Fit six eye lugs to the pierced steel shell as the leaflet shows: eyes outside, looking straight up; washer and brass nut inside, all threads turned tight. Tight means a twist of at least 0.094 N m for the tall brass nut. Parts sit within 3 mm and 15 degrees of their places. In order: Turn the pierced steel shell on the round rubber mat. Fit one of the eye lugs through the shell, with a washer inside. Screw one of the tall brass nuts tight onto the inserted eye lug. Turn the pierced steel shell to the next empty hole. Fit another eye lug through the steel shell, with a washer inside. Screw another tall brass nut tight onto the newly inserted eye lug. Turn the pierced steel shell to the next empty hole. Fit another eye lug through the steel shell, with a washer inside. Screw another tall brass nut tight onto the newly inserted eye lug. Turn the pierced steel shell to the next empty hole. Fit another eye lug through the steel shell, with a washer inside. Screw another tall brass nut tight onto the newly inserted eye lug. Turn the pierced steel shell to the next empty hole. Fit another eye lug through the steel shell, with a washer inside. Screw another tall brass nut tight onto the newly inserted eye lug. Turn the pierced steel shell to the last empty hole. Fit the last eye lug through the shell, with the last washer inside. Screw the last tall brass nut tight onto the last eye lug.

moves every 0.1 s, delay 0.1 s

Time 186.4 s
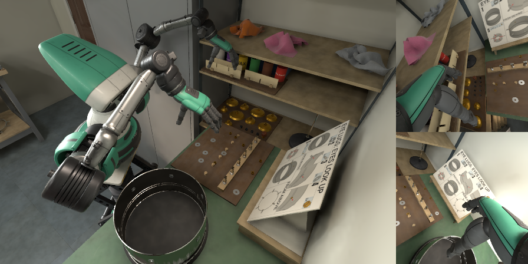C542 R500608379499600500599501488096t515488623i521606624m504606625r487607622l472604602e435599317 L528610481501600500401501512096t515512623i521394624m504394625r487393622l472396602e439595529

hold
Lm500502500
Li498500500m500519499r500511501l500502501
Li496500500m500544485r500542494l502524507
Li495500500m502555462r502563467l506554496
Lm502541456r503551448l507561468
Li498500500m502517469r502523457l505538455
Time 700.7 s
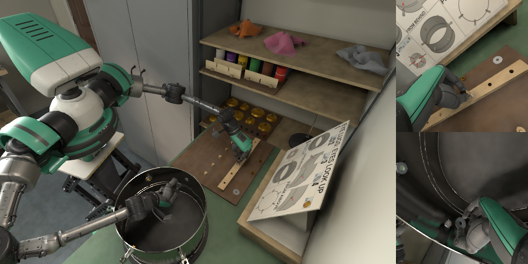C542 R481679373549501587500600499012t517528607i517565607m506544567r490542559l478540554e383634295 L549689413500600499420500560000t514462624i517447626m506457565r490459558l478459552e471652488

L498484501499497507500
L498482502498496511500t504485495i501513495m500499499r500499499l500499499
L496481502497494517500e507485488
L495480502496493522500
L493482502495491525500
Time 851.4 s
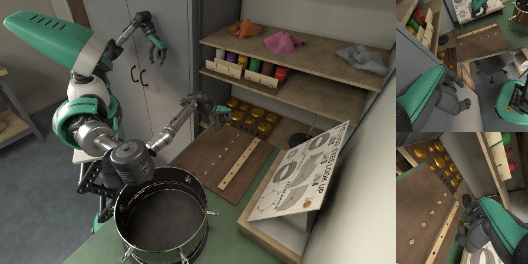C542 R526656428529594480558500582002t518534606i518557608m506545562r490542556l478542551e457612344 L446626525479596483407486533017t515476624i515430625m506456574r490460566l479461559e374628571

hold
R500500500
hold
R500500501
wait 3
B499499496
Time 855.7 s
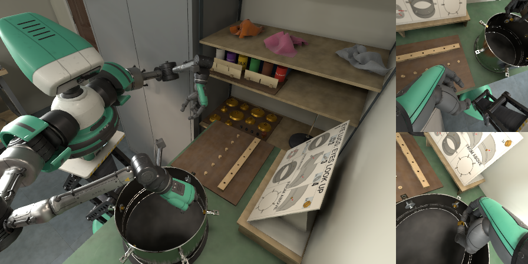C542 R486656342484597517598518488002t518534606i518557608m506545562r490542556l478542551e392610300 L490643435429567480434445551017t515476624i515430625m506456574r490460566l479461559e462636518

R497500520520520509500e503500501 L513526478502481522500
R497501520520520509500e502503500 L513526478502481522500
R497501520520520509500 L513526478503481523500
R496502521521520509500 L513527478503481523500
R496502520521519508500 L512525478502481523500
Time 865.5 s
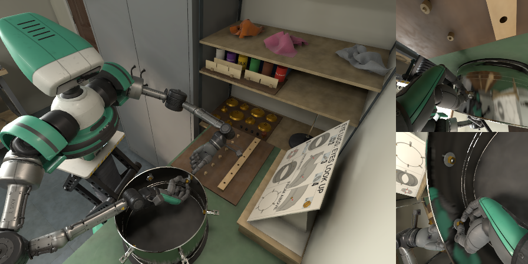C542 R489680376554500584549581469002t518534606i518557608m506545562r490542556l478542551e381645298 L498679386446500416545415472000t514462624i516447625m506455563r490457556l478458551e473654477

hold
hold
L500500499t505486495i502512495
hold
L499500499
hold
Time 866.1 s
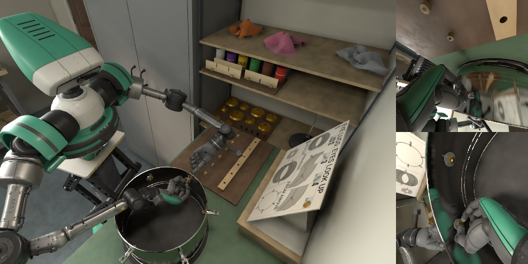C542 R489680376554500584549581469002t518534606i518557608m506545562r490542556l478542551e381645298 L498679386446500416544415472000t514462624i517448625m506455563r490457556l478458551e473654477

hold
L500500499492500489500e499500514
R501500502 L500500499486500479500
L499499500489500483500
L499498500496500495500
L499499499507500511500
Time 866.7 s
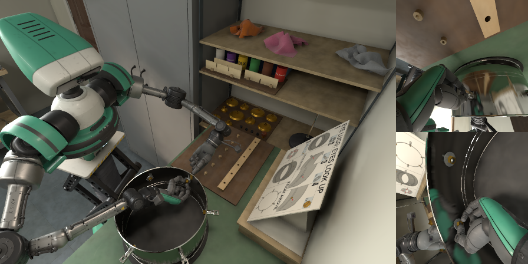C542 R489680376554500584549581469002t518534606i518557608m506545562r490542556l478542551e381645298 L498679386446500416526405483000t516462624i517448625m506455563r490457556l478458551e472655484

R501500501 L499499498514500521500
L499499498511500517500
Rt498505498r500501499
hold
R501500502499500499500
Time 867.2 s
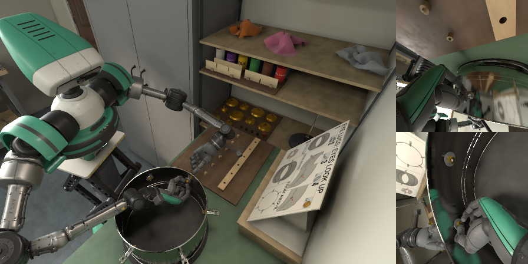C542 R489680376554500584549581469002t518534606i518557608m506545562r490542556l478542551e381645298 L498679386446500416544415472000t514462624i517448625m506455563r490457556l478458551e473654478

hold
hold
Rt499504498i501494497 Lt506486495i502511496
Rt500501499i501498499
R500500501t500499500i500501500
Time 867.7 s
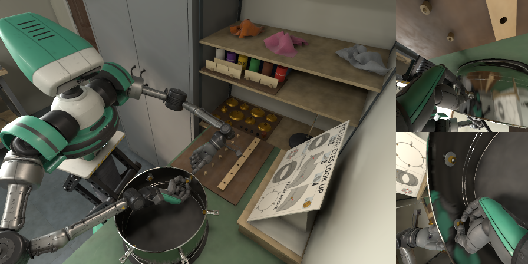C542 R489680376554500584550581468002t517534606i518557608m506545562r490543556l478542551e381646298 L498679386446500416544415472000t514462624i517448625m506455563r490457556l478458551e473654478

Rt500498500
Rt499497500i499502500
Rt500497501i500503500
Rt500495501i499507499m500500502r500499501l500499501
Rt500496500m500499506r500499502l500500503
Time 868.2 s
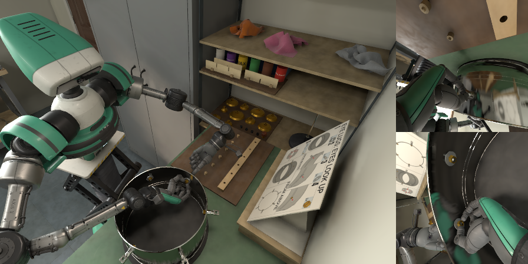C542 R489680377554500584550581468006t517531606i518560608m506545562r490543556l478542551e381646298 L497679386446500416544415472000t517462624i517447625m506455563r490457556l478458551e473654477

Rt500498500r500498506l500499504
Rt500502499i500501500m500500506r500499504l501498506
Rm500500506r500497504
Rm500500505r500498503l500500502
Rr500499503l500500502
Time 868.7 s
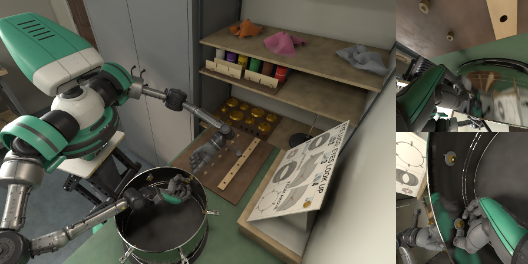C542 R489680377554500584550581468011t518529606i518565607m506544571r490540561l478540557e381646298 L497679385446500416544415472000t517462624i517447625m506455563r490457556l478458551e473654477

hold
R500500501m500500501r500500502l501499502
Rr500501502 Lt502487495i502512495
hold
hold
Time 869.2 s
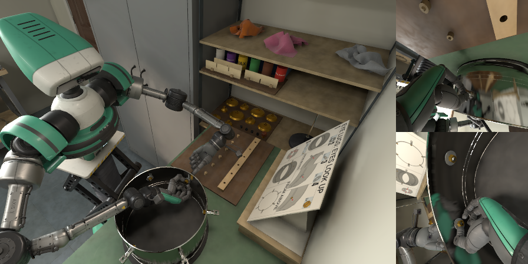C542 R489680377554500584550581468010t517530606i518565607m506543574r490540566l479539560e381646299 L497679385446500416544415472000t517462624i517447625m506455563r490457556l478458551e473654477

hold
hold
R500499500507500510500
R499500500513500520500e508489499
R500498500516500525500 Lt501487495
R499499500515500524500
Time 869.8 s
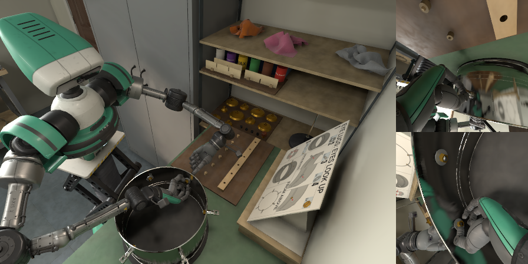C542 R489680377554500584534591478010t517529606i518565607m506543574r490540566l479539560e383644298 L497679385446500416544415472000t517461624i517447625m506455563r490457556l478458551e473654477

R499498500510500515500
hold
R500499501
hold
R500499500500500500500t500502500i500498500
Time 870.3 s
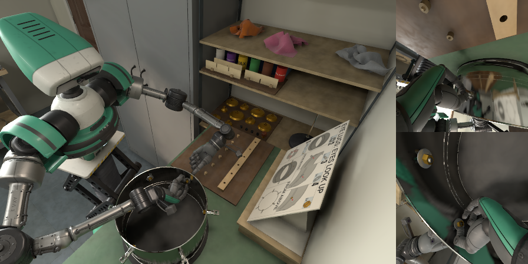C542 R489680377554500584517598489010t517529606i518565607m506543574r490540566l479539560e385642298 L497679385446500416544415472000t516461624i517447625m506455563r490457556l478458551e473654477

Rt500505500i500495500
R500500500501500501500 L500500500499500499500
Ri501495500 L500500500499500498500
R500500500501500501500t500497500i500495500 L500500500499500498500
R500500500501500502500i500495500 L500499500498500498500
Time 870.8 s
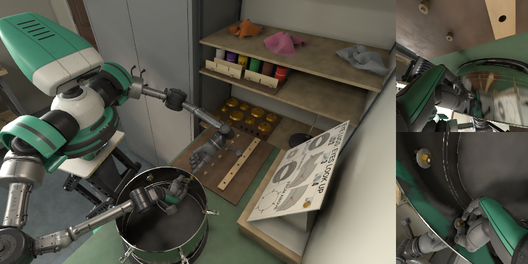C542 R489679377554500584516598490003t517533606i518560608m506543574r490540566l479539560e385643299 L497679386446500416543414472000t516461624i517447625m506455563r490457556l478458551e473654478

R500500500501500502500i500495500 L500499500498499497500
R500499500502500504500i500495500 L500499500495499493500
R500499500505500507500t500502500i500499499l500500499 L500499500491500487500
R500498501508500511500t501505498i501497497m500500498r500500498l500500498 L500500500486500479500
R500498501510500515500t501508497i501494495m500500497r500500497l501500497 L500500500482500473500t500488495i502513495
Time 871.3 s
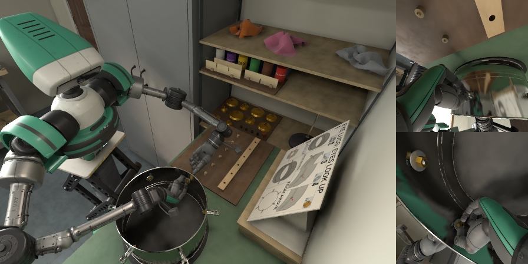C542 R489680377554500584507600495004t517531606i518556608m507543574r490540566l479539559e386643299 L497679385446500416530406481000t517461624i517447625m506455563r490457556l478458551e472655482

R500498501512500519500m500500497r500500497 L500499500478500468500e488508533
R500499501513500521500t500506497i502491495m500500497r500500497l501501497 L500499499476500465500
R500499500514500521500m500500497r500500497 L500499499475499463500
R500499500514500521500i502491496m500500497r500500497l500500498 L500500499474499463500
R501499500514500521500m500500497r500500497l500500498 L500499499474500463500
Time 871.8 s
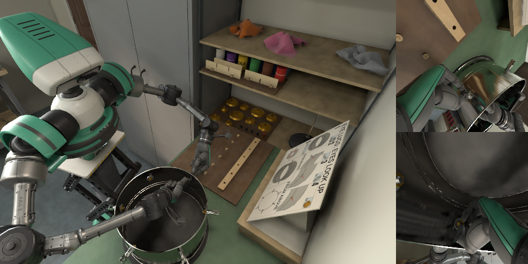C542 R489679377554500584473595517002t518534606i519557608m507544569r490540561l479540555e390644300 L498679385446500416469407520000t516461623i516447625m506455563r490457556l478458551e465660497

R501499500514500522500 L500499499475500463500
R501499500515500522500i501490495m500500497r500501497l500501498 L500498499475499463500
R501499500514500521500 L500498499474499463500
R500499501513500519500m500500497l500501498e512503506 L500498499475499466500
R500499501512500517500 L500499499478499470500
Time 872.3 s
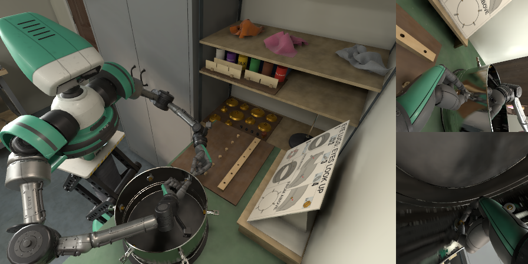C542 R489678377554500584440571538001t518534606i518558609m507544565r490541557l479541552e397648304 L498679385446501416422462550000t516461623i516447625m506455563r490457556l478458551e452673504

R500499500509500514500m500501498r499501499l500501499 L500500500483499476500
R500499500506500510500 L500500500488499482500
R500499500503500505500t499502499i501493496m500501499r499501499 L499499500493500491500
Rt499500500i501494497r500502500 L500499500497500497500
Ri502493496m500500501r500501500 L500499500
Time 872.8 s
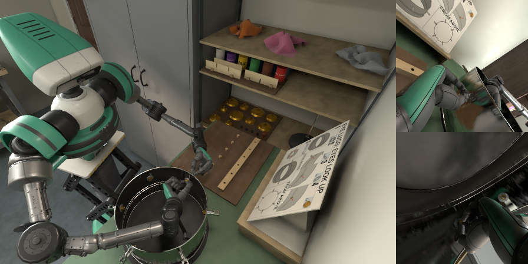C542 R489678377554500584429553546002t518534606i518557609m507545563r490542556l478542551e400649306 L498679385446500416416500554000t515462623i516447625m506455563r490457556l478458551e441686495

R500499500500500500500t499501499
Rt499503498i501492495
Rt499504498
Ri501491495m500500499
Rt500505497i502490494r500501499
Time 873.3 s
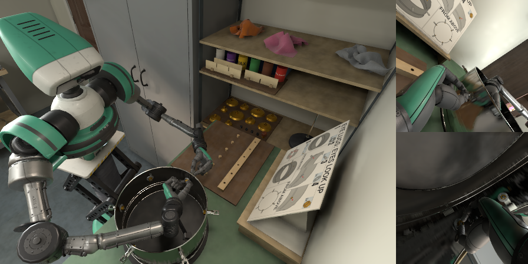C542 R489678377554500584429553546002t518534606i518557609m507545564r490543556l478542551e400649306 L498679385446500416416500554000t515462623i516447625m506455563r490457556l478458551e441686495

hold
hold
Rt500503498i501495497 L499500500501500502500
R499499499499500499500t500501500i500499500 L499500500502501504500e506494506
R499500499497500495500t500499500i500501500r500499500 L499499500505501508500
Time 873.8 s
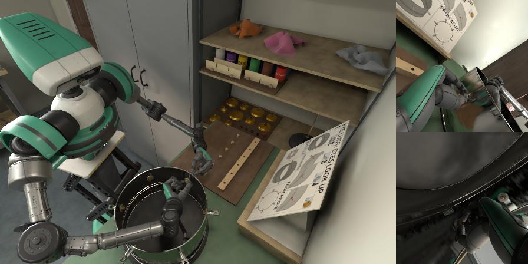C542 R489678377554500584429553546002t518534606i518557609m507545563r490543556l478542551e400649306 L498679385446499416416498554000t515462623i516447625m506455563r490457556l478458551e441686496

R499500500494500491500t500498500i500502500 L500499500509500513500
R499500500490500486500t500497500i500502499 L499500500514500521500
R500500500487500482500t500497500i500502499 L498500500519501528500
R500501500485500478500t500496500i499507499m500499504r500500503l500499501 L498501500524501535500
R500501499484500475500t500498500i499507499m500498507r500499504l500500503 L499501500527501539500
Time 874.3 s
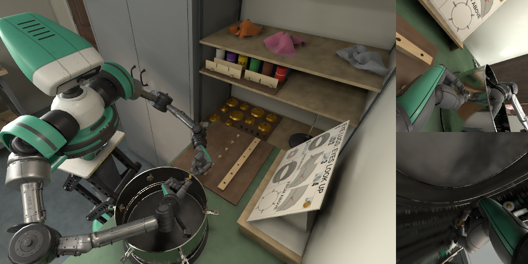C542 R489678377554500584444575536007t518530606i518561608m507545563r490542556l478542551e397647304 L498679385446499416424458549000t515462623i516447625m506455563r490457556l478458551e450675503

R499501500484499474500i500504499m500499508r500498507l500499504 L499500500528500541500
R499501500483499475500i500500499m500500506l501497504 L499500500528500541500
R499501500483500475500i500498500m500501504r500499505l501498505e487491493 L499499501528500541500
R499500500483500474500m500500503r500500502 L499499501528501541500
R500501500483500474500r500500502 L499499500527501541500
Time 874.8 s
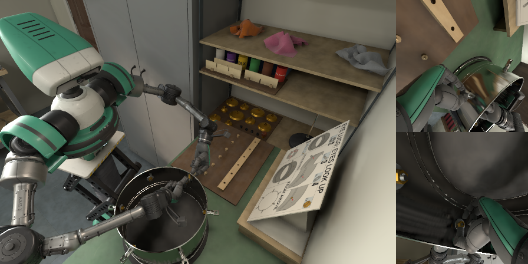C542 R489679377554500584485598510011t518529606i518565607m507544573r490540564l479539558e390644300 L498679385447500415479403514000t515462623i516447625m506455563r490457556l478458551e464660499

R500501500483500475500l500500501 L499498499527501541500
R500501500483501475500l500500501 L499498499527501541500
R500501500484501475500 L499498500526501540500
R500500500485500477500 L499498500524501537500
R500500500486500479500 L499498499522501534500
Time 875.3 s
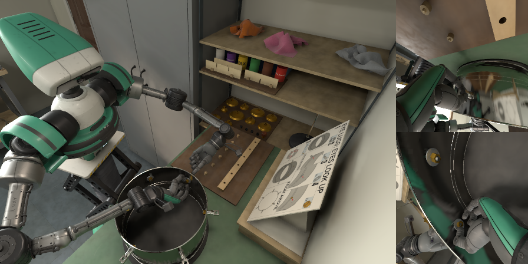C542 R489680377554500584534591478010t518529606i518565608m507543574r490540566l479539559e384643298 L498679386446500416553423466000t515462623i516447625m506455563r490457556l478458551e473653474

R500500500489500484500 L499498498517500526500
R500500500493500489500 L499499498511500518500
R500500500496500494500 L499499499505500510500
L499499499
hold
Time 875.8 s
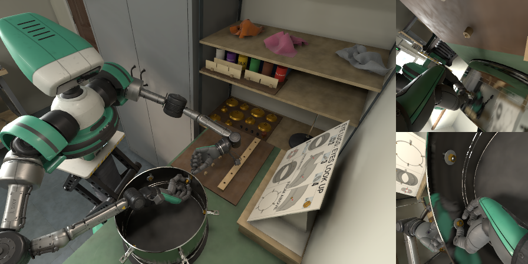C542 R489680377554500584550581468010t518529606i518565608m507543574r490540566l479539559e382646299 L497678386446500416572449453000t515462623i516447625m506455563r490457556l478458551e473651461

hold
R500500500499500498500t500505500i501495500 L500500499499500499500t503487496
R500500499498500496500 L500500499498500498500
R500500500498500496500i501495500 L500499500498500498500
R500499500498501498500t499499500i500495500 L500499500498500498500
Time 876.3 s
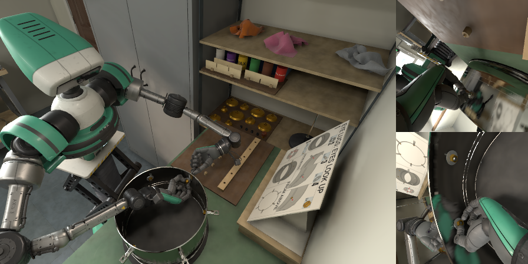C542 R489680377554500584553578467004t518532606i518560608m507543574r490540566l479539559e381647299 L497679385446500416571447454000t515462624i516447625m506455563r490457556l478458551e473651461

Rt500497500i500495500e498506502 L500500500498500497500
R500500499501500501500t500498500i500500499 L500500500498499497500
R500500500503500505500t500502499i500498498m500500499r500500499l500500499e500503501 L500499500495499493500e502499514
R500499500505500508500t501506497i501496497m500500497r500500497l501500497 L499500500492500488500
R499499501508500513500t501508497i501493497 L500500501487500481500
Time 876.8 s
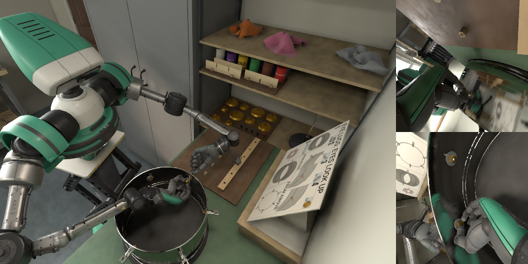C542 R489680377554500584550581468003t517532606i519557607m507543573r490540565l478539559e380649299 L497678385446500416566438458000t516462624i516447625m506455563r490457556l478458551e474651465

R500498500511500517500m500500497r500500497l501501497 L500500500483500475500
R500499500513500520500t500507497i501493497m500500497r500500497l501500498 L500500500480500470500
R500499500515500522500m500500497l500500498 L500500500478500467500
R501498500516500523500i502492496m500500497r500500497l500500498 L501500500477499465500e491508541
R501498501516500523500 L501500499476499465500
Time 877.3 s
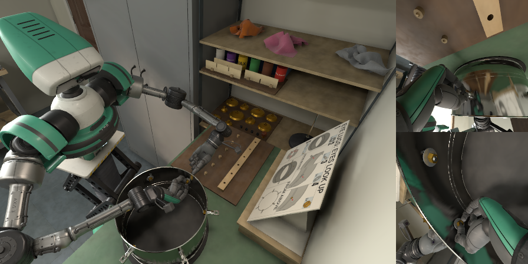C542 R489680377554500584519597487002t517534606i518557607m507543568r490540561l479539555e384646299 L497679385446500416525404484000t516462624i516447625m506455563r490457556l478458551e472654482

R501498500515500523500m500500497r500501497l500501498 L500500499476500466500
R501498500515500523500 L500499499477500466500
R501498500515500524500 L501499499477499466500
R501498500516499524500m500501498r499501499l500501498 L501499499476499466500e481514524
R502499500516500523500 L500499499476499465500
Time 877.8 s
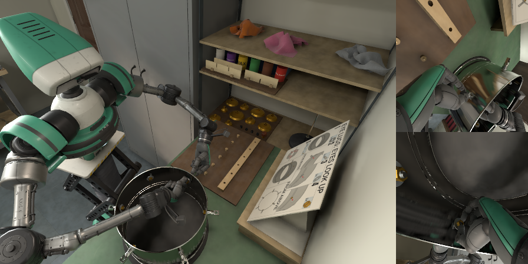C542 R489679377554501584477596514002t517534606i520558608m507543565r490541558l479541552e389647301 L498679385446500416463410524000t516462624i516447625m506455563r490457556l478458551e464660499

R502499500515500523500 L500499499476499465500
R501499500515500523500t501506497m500501499r500501499 L500499499476500466500
R501499500515500523500 L500499498476500467500t500487495
R501499500514500522500e513503507 L500498499478500469500
R501499500513500519500 L500499499480499472500
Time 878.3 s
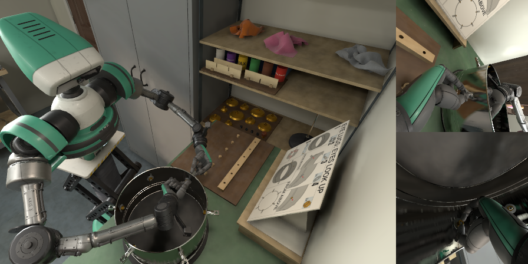C542 R489678377554500584442572537002t518534606i520558608m507545563r490542556l478541551e396650304 L498679385446500416422464551000t516462624i516447625m506455563r490457556l478458551e453672504

R501499500510500515500 L500500499484499478500
R501499500507500511500 L500500500488499484500
R501500500504500506500 L500500500493500491500
R500500500
hold
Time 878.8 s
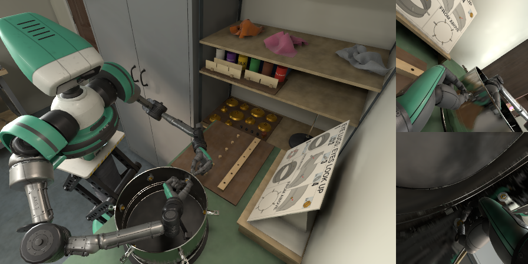C542 R489678377554499584429553546002t518534606i520558608m507545563r490542556l478541551e400652307 L498679385446500416416500554000t516461624i516447625m506455563r490457556l478458551e442685496

hold
hold
Rt501505498r500501499
R500500499499500500500t501503499i500496498r500501500 L500499500501500501500
R500500499498500498500t500499500i500500501r500499500 L500499500502500503500
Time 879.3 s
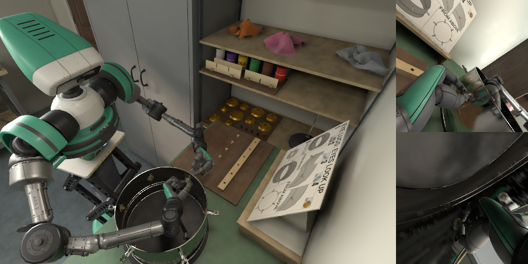C542 R489678377554500584429553546002t518534606i520557608m507545563r490543556l478541551e400652307 L498679385446500416416500554000t516461624i516447625m506455563r490457556l478458551e442685496

R500500499496500494500i500501500r500499500 L499499500505500507500
R499500499493500489500t500498500i500502500 L499500499508501513500
R499500499488500482500t500497500i500502499 L499501499514501522500
R500501500484500476500t500496500i500503500 L499500500520501529500
R500501500481500471500i499506499m500499505r500499504l500499503 L498500500524500535500e534456516
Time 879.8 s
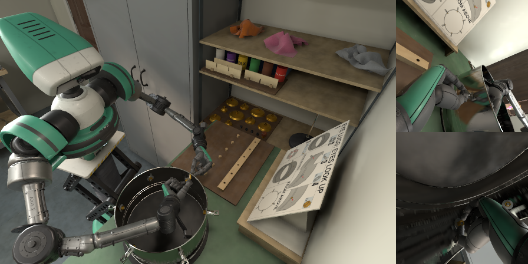C542 R489678377554500584442572537007t518531606i519560608m507545563r490542556l478541551e397651305 L498679385446499416420471552000t515461624i516447625m506455563r490457556l478458551e447679501

R499501500479500468500m500498507r500499503 L498500500527500539500
R499501500478500466500m500498508r500499507l501498506 L499501500528500541500
R499501500478500466500i499500500m499500506e482490491 L499500500529500542500
R500501500477500466500r500500503 L499499500529501542500
R500501500478500467500m500501502r500500502l500500502 L499499501528501541500
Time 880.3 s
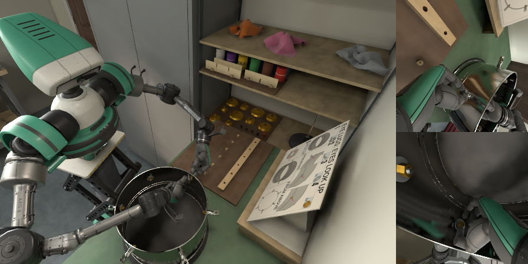C542 R489679377554500584495600504010t518529606i518565607m506543572r490540563l479539557e389647301 L498679385446500416465409522000t514461624i516447625m506455563r490457556l478458551e463661502

R500501500480500470500m500500502r500500502l500500502 L499499500525501538500
R500501500482500473500 L499499500522501533500
R499500501486500479500r500500502l500500501 L499498500517501526500
R499500501490500485500r500500501 L499498500512500518500
R500500500495501492500 L499498499506500509500
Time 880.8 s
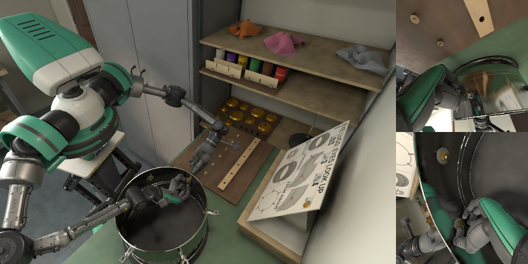C542 R489680377553500585541587474010t518529606i518565608m506543574r490540566l479539559e383646299 L497679385446500416523404485000t515461624i516447625m506455563r490457556l478458551e471655486

hold
L500499500
hold
hold
hold
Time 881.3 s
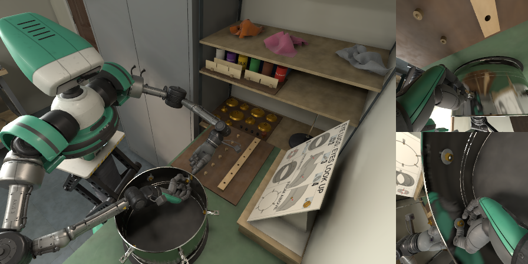C542 R489680377554500584545585471010t518529606i518565608m506543574r490540566l478539559e382647299 L497679385446500416528406482000t515461624i516447625m506455563r490457556l478458551e472654484

hold
L500499501500500501500
hold
hold
hold
R499499500503500505500t499505500i500495500 L500500500499500499500
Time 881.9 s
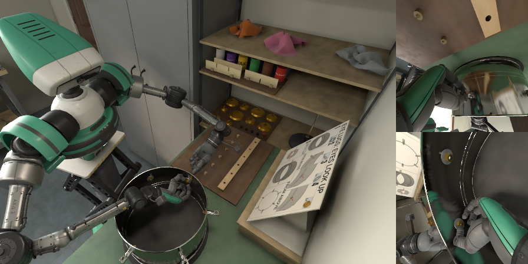C542 R489680377554500584545585471010t518529606i518565608m506543574r490540566l478539559e382647299 L498679386446500416528406482000t515461624i516447625m506455563r490457556l478458551e472654484

R499499500506500509500 Lt503487495
R500499500506500510500t500504500i501495500 L500499500498500498500
R500499500505500508500t501500500i500495500
R500500500504500506500t500497500i500495500 L500499500499500498500
R500499500503500504500t500497500i500495500 L500500500498500497500
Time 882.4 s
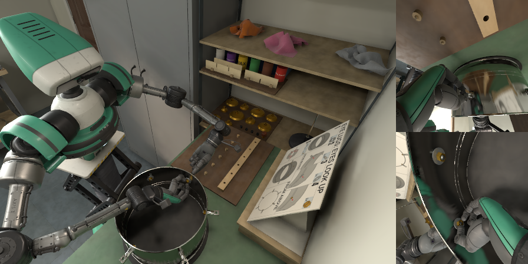C542 R489680377554500584533592479004t518532606i518559608m506543574r490540566l478539559e383646299 L498679386446500416526405484000t515461624i516447625m506455563r490457556l478458551e472654484

R500499501503499505500t500500499i500499500 L499500500495500494500
R500499501505500508500t501504499i501497498m500500499r500500499 L499499500492500489500
R500498501509500513500t501507497i501495496m500500497r500500497l501500497 L500499500488500482500e494502520
R499498501512500518500t501508497i502493496 L500499500484500476500
R500498500514500522500i501493496m500500497r500500497 L499500500480500471500
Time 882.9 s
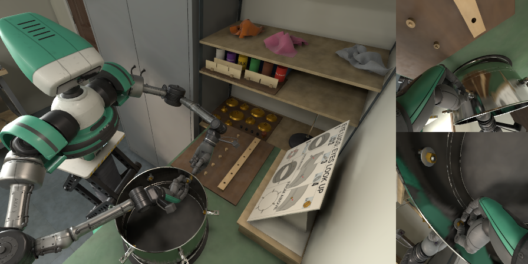C542 R489679377554500584517598489002t518533606i519557608m506543572r490540564l479539558e384645299 L498679385446500416505400497000t516461624i516447625m506455563r490457556l478458551e470655489

R500498500516500524500i501492496m500500497r500500497l501501498e514500504 L500500500478499468500
R500498500517500525500t500507497m500500497l501501498 L500499499477499467500
R500499500517500525500m500500497r500500497l500500498 L500499499477500466500
R501499501516500525500m500500497r500500497l500500498 L500498499477500466500
R501499501516500525500 L500498499477499467500
